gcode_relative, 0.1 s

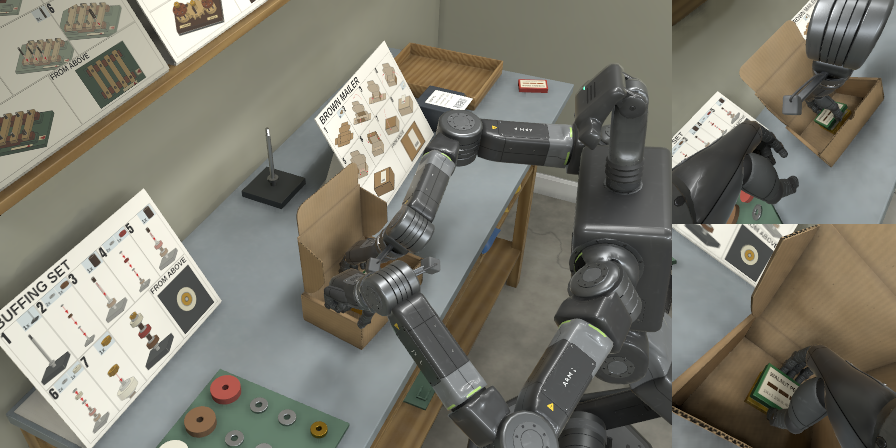R 505 123 50, 0 0 -100, 95 -32 0, 50, tips 15 14 124, 21 78 125, 5 78 126, -13 79 122, -28 74 109. L 470 300 159, 11 -9 -99, -77 62 -14, 18, tips 15 -24 125, 15 -70 126, 6 -44 74, -10 -40 66, -22 -39 60. Base. Camera 176 1227 1177, 25 -73 -64, -96 -29 -4

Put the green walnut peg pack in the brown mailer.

T1 G91 G1 X-0.1 Y-0.1 Z-3.3 A0.0 B0.0 C0.0 S34.6
T1 M100 (thumb) 0.8 -8.6 1.4
T1 M100 (index) -0.2 4.9 0.2
T1 M100 (middle) 0.6 3.9 0.3
T1 M100 (ring) -0.5 1.9 0.8
T2 G91 G1 X-0.6 Y0.2 Z0.2
